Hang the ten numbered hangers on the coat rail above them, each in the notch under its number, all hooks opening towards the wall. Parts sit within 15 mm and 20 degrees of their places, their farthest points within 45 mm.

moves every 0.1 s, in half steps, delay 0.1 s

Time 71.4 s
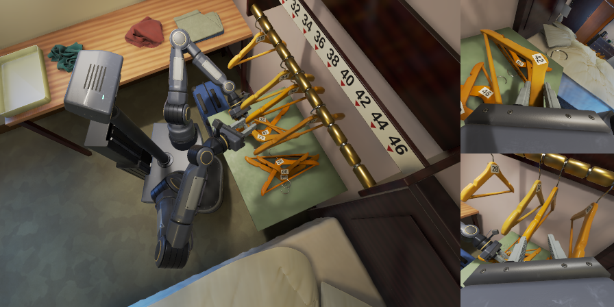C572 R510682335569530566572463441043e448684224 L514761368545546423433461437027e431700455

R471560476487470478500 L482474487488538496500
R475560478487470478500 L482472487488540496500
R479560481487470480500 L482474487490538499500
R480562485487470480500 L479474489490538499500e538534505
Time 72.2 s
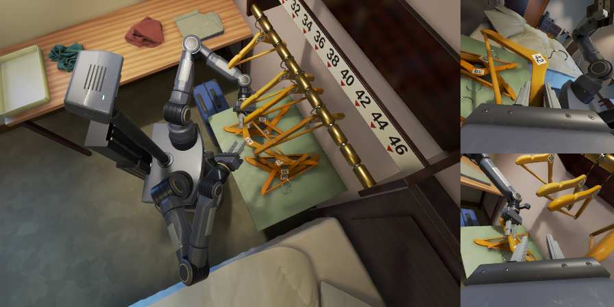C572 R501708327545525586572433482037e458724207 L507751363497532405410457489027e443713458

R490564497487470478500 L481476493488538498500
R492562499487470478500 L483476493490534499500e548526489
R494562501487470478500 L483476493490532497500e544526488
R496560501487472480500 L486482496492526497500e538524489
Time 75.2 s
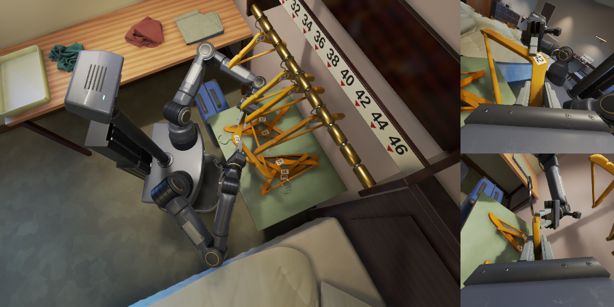C572 R501739340517531594546414520013e473756217 L501743361459522412413460530027e459720454

R498496500
hold
L500496502
L510482514
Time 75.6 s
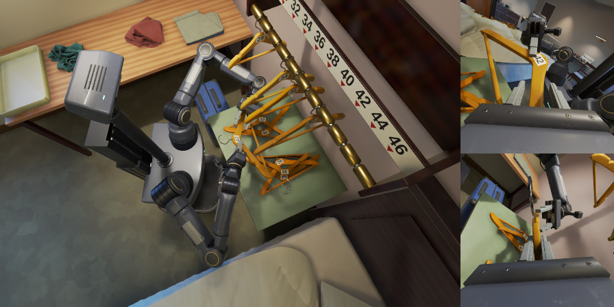C572 R501739340517532593547414521013e473755217 L501743361459522411413460530050e459721454

L522466527500498500500
L530456533504490499500
R500498498502500500500e500512502 L530452529509480495500
R506496485503506505500e489516492 L520462515513470494500
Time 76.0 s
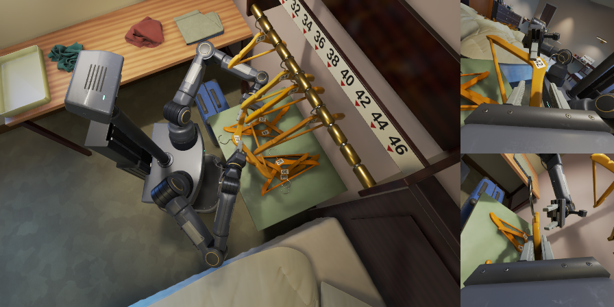C572 R501739340517532593547414521013e473755217 L506738366462523411412460527050e458717453

R516496470507512509500 L514474504513464492500
R527494455510520512500 L511484496513462492500e437450503
R534494444514526516500 L513490492509462491500e439458501
R537492437514528518500 L516500486506462489500e449470501
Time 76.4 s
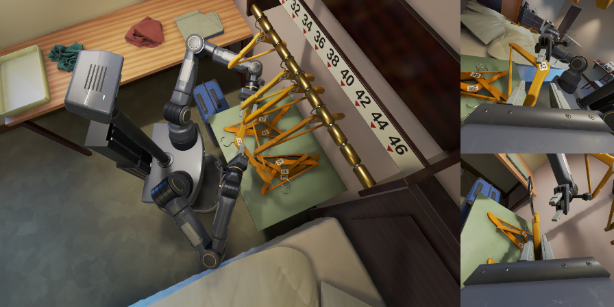C572 R504739335522529593553416513013e469758215 L509732368485533407407464502050e447706454

R540490435513528520500 L519508481502462486500e457482502
R542488435515530520500 L524516475498464486500
R541486437515530520500 L524524473492468485500
R542482435515530520500 L527528470490470484500
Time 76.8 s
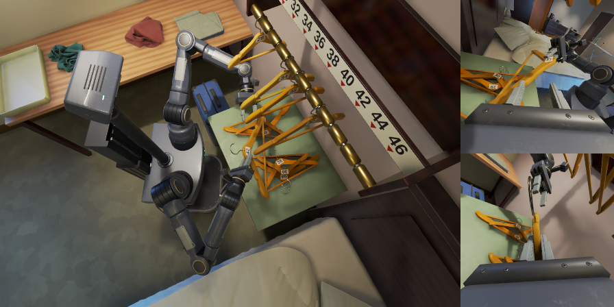C572 R513737322537524590565425494013e459760208 L514733364512535407407472477050e438702454

R541480439513528520500 L527530470490470484500
R543476442514528518500e474482484 L529532470488470484500
R540470445514528518500e482476487 L529532470488470482500
R539462451513530520500 L529532470488470482500
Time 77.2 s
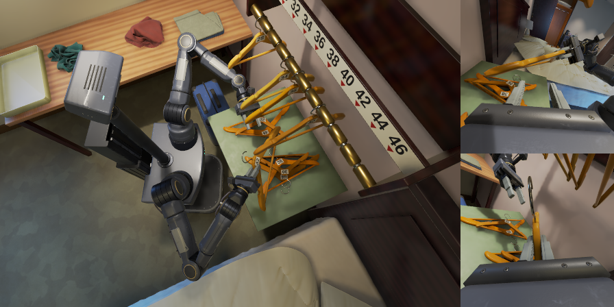C572 R522734309552523582572437472013e451757204 L520740357535526410411479460050e439710458

R539452455513530520500 L527532470490470484500
R537444467516528518500 L529534468492470487500
R533440479516528518500 L531540464494468487500
R530432490515530520500 L536550459499466492500
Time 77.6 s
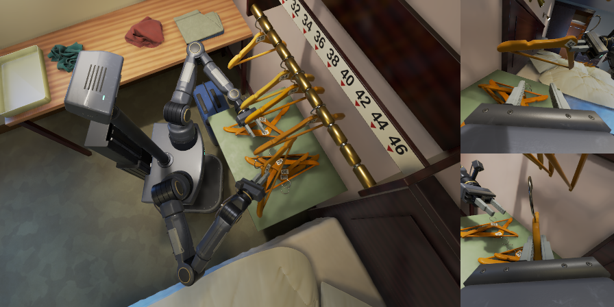C572 R530725300565524573572451451013e449746202 L526747351555514418419485443050e446727461

R524428499513528522500e520408513 L537556457507466497500
R523422509513528522500e527402524 L535560457515470506500
R522418515515528520500e528402532 L532560460520476515500
R521412521515528520500e525396540 L527554466523482520500
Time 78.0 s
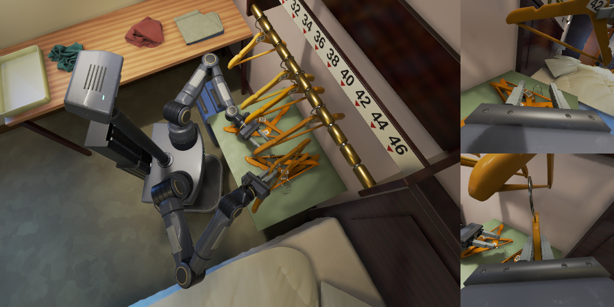C572 R536711299574529561567468433013e453727204 L533758342572515432433489426050e463740454

R521408523513528520500e525398550 L523548469525486522500
R525404524511526520500 L520546471525488522500
R529400522511524520500 L520546471525488524500
R533398521509522520500 L518544472523488524500
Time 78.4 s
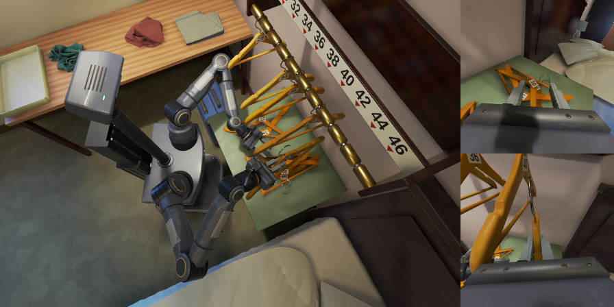C572 R541693303580536548556484419013e458705214 L539769335575536445443494418050e479726441

R533398521510520518500 L516540474523488522500
R532400519508518513500 L511534477519490519500
R530410514504514511500 L509524483514494514500
R525428510503510508500 L503514492
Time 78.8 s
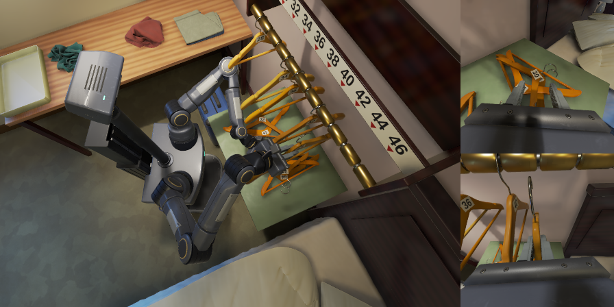C572 R548673308581544539545496411013e463689230 L542777329572555458450499413050e489715426

R517450509503506505500
R508474503502504500500
L498498500500500500500
hold
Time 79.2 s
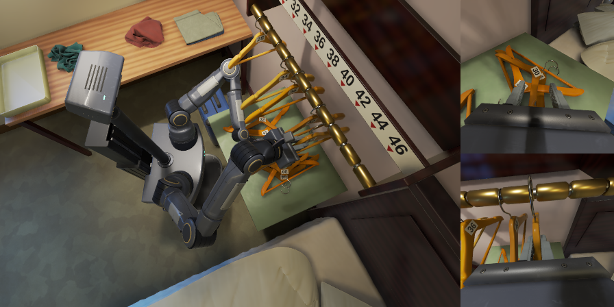C572 R553663309581547536541500409013e467683241 L543779329571558460451500413050e490714423

L498498500
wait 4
R498498502
hold
R498498502
hold
hold
R513496508 L502516498498500500500
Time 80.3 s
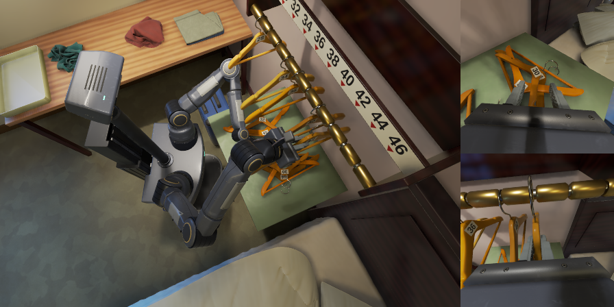C572 R553662309581547535540500408013e467683241 L543779328571558460451500413050e490714423

R530496514 L507536497494502499500
R538502518 L512556498492504501500
R532508515 L516562498490504501500
R525510512 L513558496492504499500
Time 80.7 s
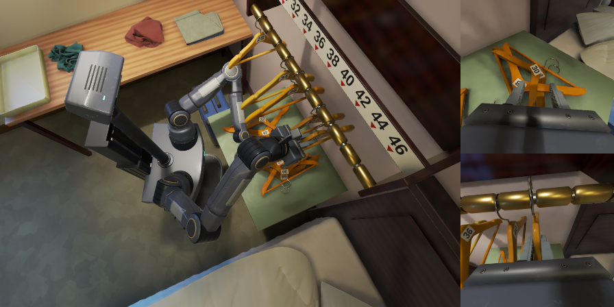C572 R558663312581547535540500409013e471684245 L545786328570557458450497413050e492722424

R521514511 L510546497494502499500
R515516508 L509534495
R511518506 L509530493498500500460
R506518503e513514496 L509528491500500500460
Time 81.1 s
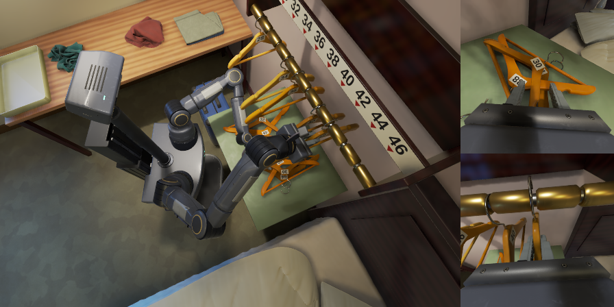C572 R563666314581547535540500408013e474686247 L548796327570555454449493414050e493734425

R502516502 L507526493500500500460
R500516502 L503514496
R498514500
R498512502 L498498500500500500460
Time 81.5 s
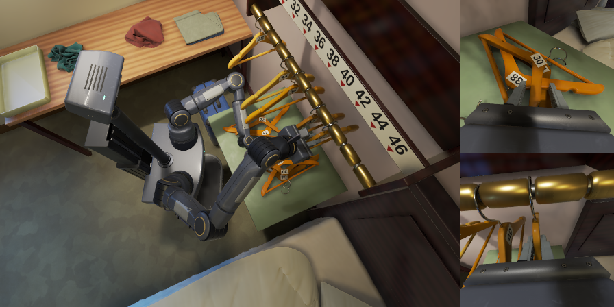C572 R565669314581547535540500408013e475688246 L549801326570555454449493414040e494739424

R498506502
hold
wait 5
L500498502
L502498502
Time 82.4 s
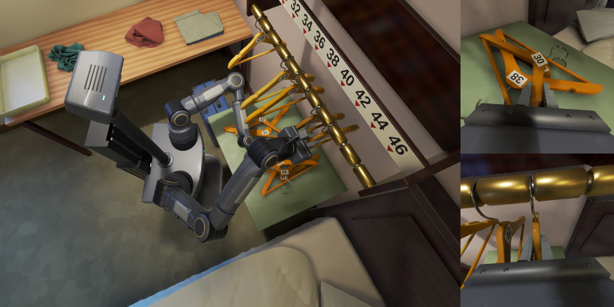C572 R565670314581546536540500408013e475688245 L549801326570555454449493414022e494739424

hold
hold
hold
R498498500500500500500
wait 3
R496498501500500500530 L494474497500502500500
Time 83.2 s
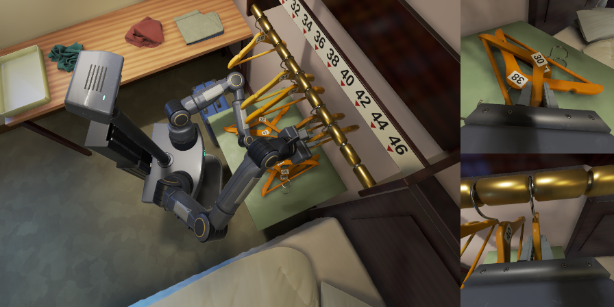C572 R565670314581546536540500408013e475688245 L550801326569555454449493414022e494739424

L492450497498506500500
L489424494496510499500
L484414498494516501500
L474418498492524501500
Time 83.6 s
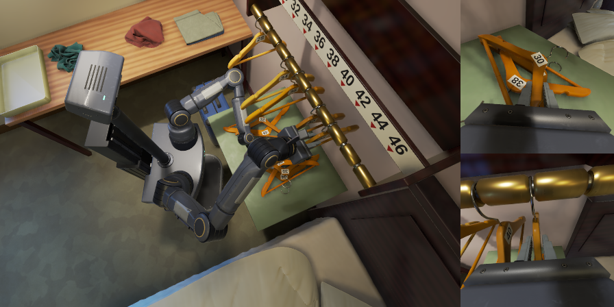C572 R565670314581546536540500408028e475688245 L549793326567555451446491416022e493730425

R494500497 L467432503490530503500
R477502491498500502500 L463458507487534504500
R452500481 L462472511485536504500
R423498473496494499500 L460482512485536504500
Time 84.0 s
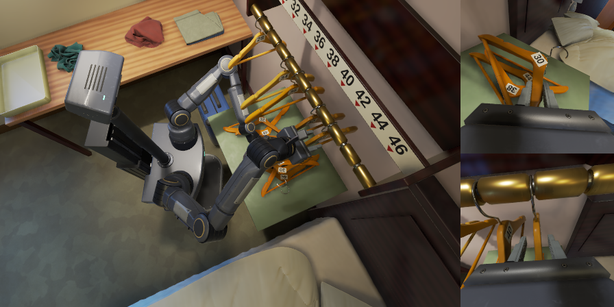C572 R563670314581546535540500408043e474688244 L543780326555552435431484429022e485715430

R403498470495488495500 L460482512485536504500
R395504473489480490500e442512427 L458482510487538504500
R392514480484472486500e450528426 L460482512487538504500
R400528490482468483500 L458482510487536504500
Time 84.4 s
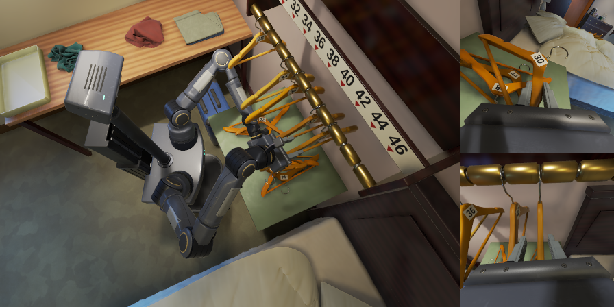C572 R546670308580545539547494412043e463687231 L535776329534546418416476452022e479709434

R409542497482466483500 L460482514485536506500
R421556503482466485500 L458480514485538506500
R428566508482468485500 L458482514485538506500
R434574513482468485500 L458482514485538504500
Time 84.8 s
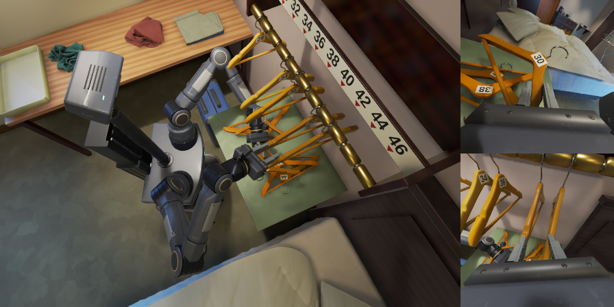C572 R527679307575542552563478426043e456697218 L527773331509539408408469478022e478706434

R437578515482466483494 L457482516485536504500
R439586517482466483500 L457480518485536504500
R441588518484466484500 L457480516485538506500
R443586518484468486500 L459480516487538506500e517528496
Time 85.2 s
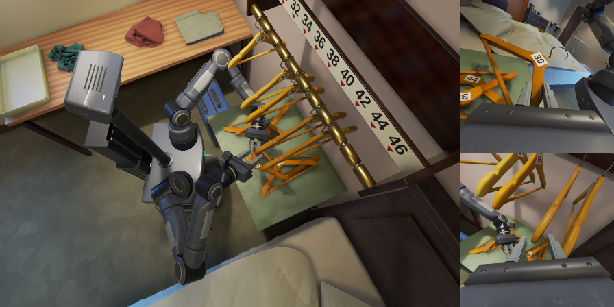C572 R514695310567541563575461446043e456712210 L518769335483529406406465506022e479709434

R443584518482468485500 L459482518487536504500e517528496
R443584520482468485500e508574487 L459482520485536504500
R443584518482468485500e507574491 L459480520485536504500
R447582519482468485500e507570495 L459480520485536506500
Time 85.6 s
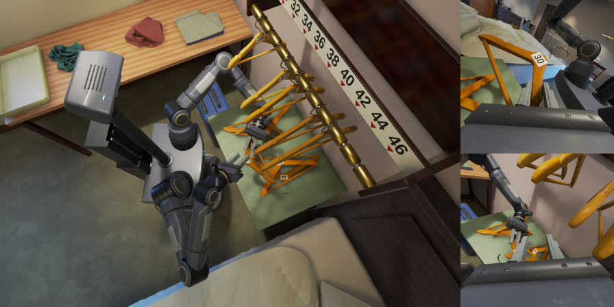C572 R503713314556542572579447469037e456727206 L510765339458520411413464533022e482714433

R447580519482468483500 L458480522485538506500
R449578519482468483500 L458480522485538506500
R453572519482468485500 L462482523485536504500
R459562520484470486500 L465482521487532504500
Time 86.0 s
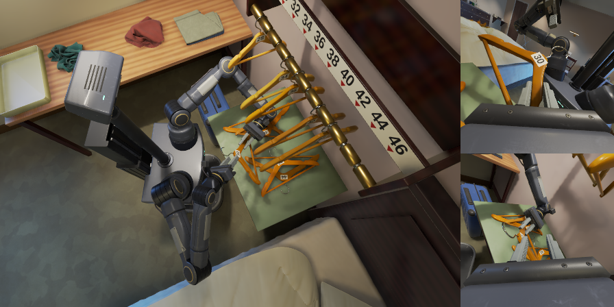C572 R493729318544545577576436494037e457741205 L502762343435509424427465558022e486718430

R463554521484472486500 L467484519489530504500
R471538516488478488500e515528510 L473486516492524503500
R482526514491484493500 L480490511492518501500
R491512507 L489494506494510501500
